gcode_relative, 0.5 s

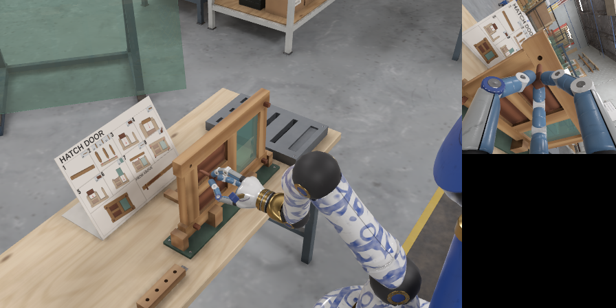R 600 -69 263, 100 -3 -2, -2 -87 50, 10, tips 0 -14 147, 10 6 145, -12 7 147. Base. Camera -73 875 1286, 43 -65 -63, -84 -55 0

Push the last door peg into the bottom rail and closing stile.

G91 G1 X8.0 Y-1.2 Z1.5 A0.1 B-0.6 C0.0 S0.0
M100 (thumb) 0.0 -4.3 2.2
M100 (index) 7.5 3.6 4.0
M100 (middle) -6.2 2.4 3.9
